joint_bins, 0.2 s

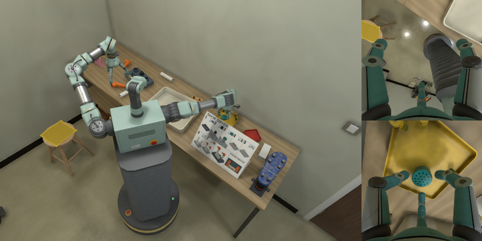R joints 25 92 -64 63 -85 66 4, 240 -746 46, 0 0 -100, -54 84 0, 61, tips 0 -38 146, 34 19 147, -33 19 147. L joints 117 16 -92 77 -110 126 -71, 513 54 424, 0 0 -100, 0 -100 0, 142, tips 0 82 147, 71 -41 147, -71 -41 147. Torso joints 412. Base. Camera -836 91 1429, 61 -25 -75, -33 -94 5

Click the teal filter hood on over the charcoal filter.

127 123 128 123 129 126 125 110 128 128 128 128 128 128 128 128 128 128 128 128 128 128 128 128 255 128 128 128 128 128 128 128 128 128 128 128 128 128
